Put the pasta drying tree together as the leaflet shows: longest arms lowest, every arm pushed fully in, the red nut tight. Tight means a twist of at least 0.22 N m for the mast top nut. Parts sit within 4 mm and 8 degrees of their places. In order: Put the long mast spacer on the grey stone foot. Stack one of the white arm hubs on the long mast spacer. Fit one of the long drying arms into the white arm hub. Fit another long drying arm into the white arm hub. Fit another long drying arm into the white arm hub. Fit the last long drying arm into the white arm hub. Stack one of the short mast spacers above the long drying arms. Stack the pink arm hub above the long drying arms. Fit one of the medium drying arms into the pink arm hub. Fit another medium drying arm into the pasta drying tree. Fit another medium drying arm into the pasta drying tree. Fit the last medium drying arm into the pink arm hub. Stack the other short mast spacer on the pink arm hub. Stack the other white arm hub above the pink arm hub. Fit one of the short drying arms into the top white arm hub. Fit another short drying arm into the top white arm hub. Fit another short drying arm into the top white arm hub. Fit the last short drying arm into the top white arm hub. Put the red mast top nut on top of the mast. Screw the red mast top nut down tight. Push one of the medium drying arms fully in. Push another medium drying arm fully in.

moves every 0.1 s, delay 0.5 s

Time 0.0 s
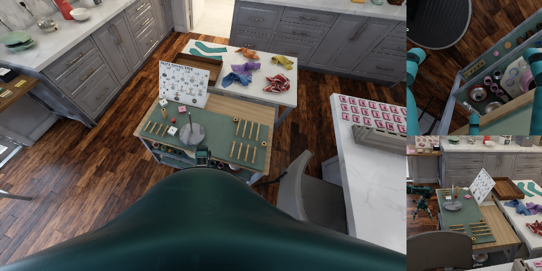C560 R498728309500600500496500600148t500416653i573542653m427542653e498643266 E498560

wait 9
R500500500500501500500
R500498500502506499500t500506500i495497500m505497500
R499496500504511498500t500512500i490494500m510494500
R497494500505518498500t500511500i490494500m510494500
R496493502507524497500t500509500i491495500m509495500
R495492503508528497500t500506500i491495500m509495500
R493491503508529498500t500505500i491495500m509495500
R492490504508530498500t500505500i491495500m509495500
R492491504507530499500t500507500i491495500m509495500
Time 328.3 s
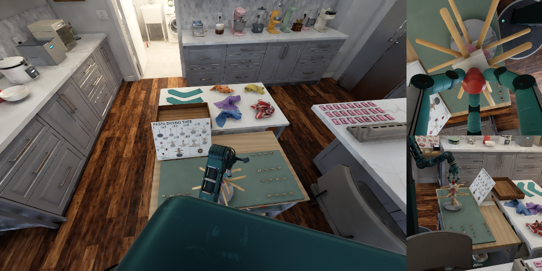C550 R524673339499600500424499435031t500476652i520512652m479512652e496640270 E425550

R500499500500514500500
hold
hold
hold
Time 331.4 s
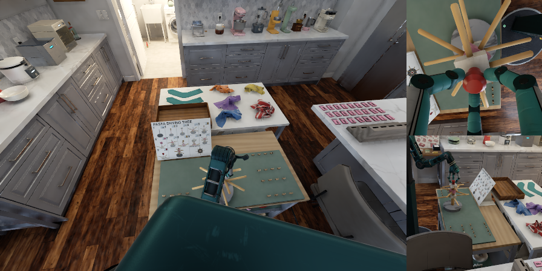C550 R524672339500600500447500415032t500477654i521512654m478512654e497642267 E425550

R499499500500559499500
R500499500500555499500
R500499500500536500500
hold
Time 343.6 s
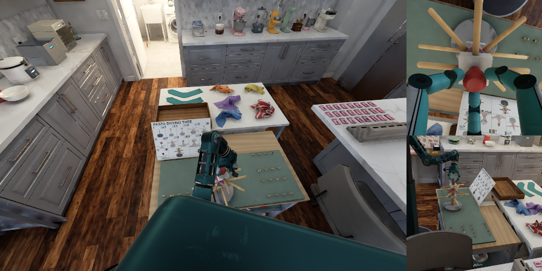C550 R524672339499600500400499500036t500474652i523513652m477513652e495637277 E425550

R501500500
hold
hold
Ri501500500
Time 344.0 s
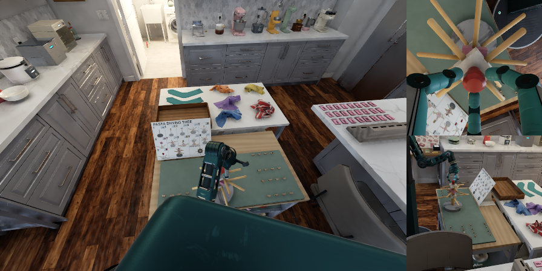C550 R524672339499600499433499426039t500472652i524514652m476514652e497641268 E425550

hold
R500501499
hold
hold
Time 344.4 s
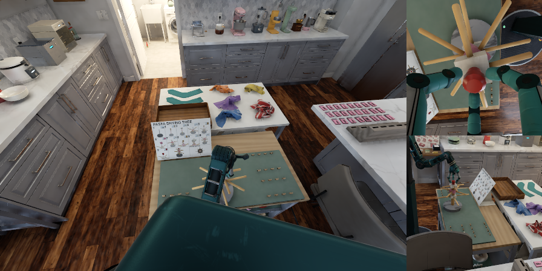C550 R524672339500600500451500413040t500471652i524514652m476514653e497642267 E425550

hold
R499500500500501499500t500505500i496498500m505497500
R500500500500504499500t500510500i491495500m510494500
R500500500500508500500t500511500i490494500m510494500
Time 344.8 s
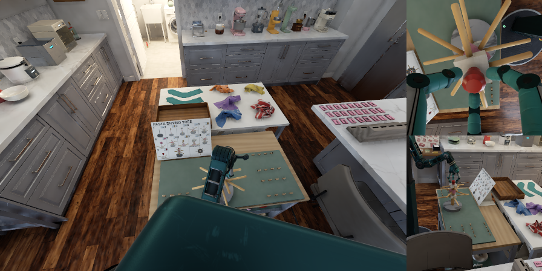C550 R524673339499600500450500413041t500471652i525514652m476514653e497642267 E425550

R500500499500515500500t500500499i498499500m502499499
R500501499500532500500t500505497i494497496m509495495
R500502499500548500500t500510494i488493492m516491490
R500500500500557500500t500513494i486492492m517490490
R500500500499559500500t500514494i486492492m518489490
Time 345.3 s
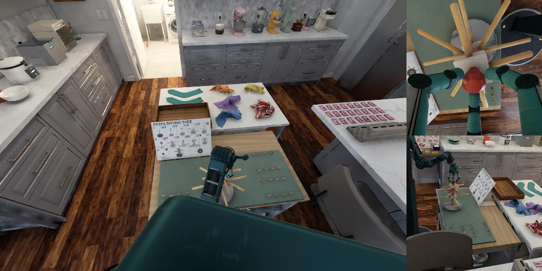C550 R524673339500600500447500415032t500476653i521512653m479512654e497642267 E425550

R500499500499559500500i486492493
R501499500499555499500
R501499500500535499500
R501499500500514500500
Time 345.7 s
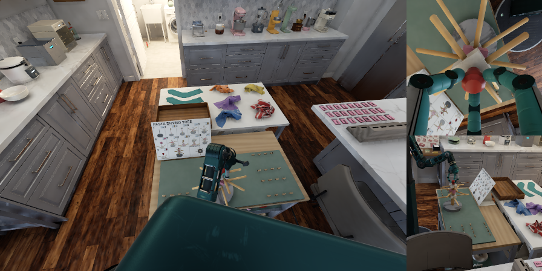C550 R524673339500600500412500452031t500476652i520511651m479512653e495640272 E425550

hold
Rt500511496i489493495m515490493
R501499499500499500500t500507498i493496497m509494496
R501499499500498500500t500502499i498499499m503498499
